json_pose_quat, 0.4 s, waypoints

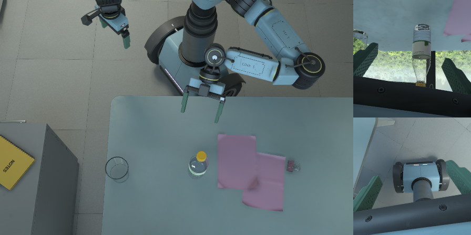R 458 59 213, 0 0 -100, 16 -99 0, 110. L 371 456 152, 55 48 -68, -56 82 12, 110. Camera 728 766 1244, -24 -29 -93, -82 57 3
{"right": {"position": [0.458, 0.059, 0.213], "rotation": [0.000, 0.997, 0.081, 0.001], "gripper": 0.110}, "left": {"position": [0.371, 0.456, 0.152], "rotation": [0.361, -0.249, 0.883, 0.168], "gripper": 0.110}}

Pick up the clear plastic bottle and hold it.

{"right": {"position": [0.458, 0.059, 0.214], "rotation": [-0.001, 0.941, -0.339, 0.001]}, "left": {"position": [0.372, 0.471, 0.142], "rotation": [0.453, -0.309, 0.808, 0.216]}}
